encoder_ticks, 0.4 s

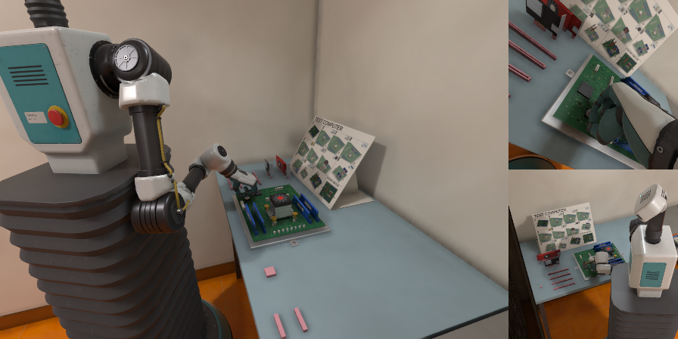R joints -25 6 119 -29 -80 70, 257 -345 36, 0 0 -100, 41 -91 0, 0, tips 17 39 107, 19 51 108, 7 43 70, -9 40 62, -21 39 57. Torso joints 424. Base. Camera -521 -533 510, 90 18 -41, 17 -98 -6
1761,2116,3406,1717,1134,2849,0,17,39,107,19,51,108,7,43,70,-9,40,62,-21,39,57,424,0,0,2048

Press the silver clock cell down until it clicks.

1760,2115,3388,1715,1151,2858,0,17,41,106,19,48,107,7,43,69,-11,41,61,-21,40,55,424,0,0,2048
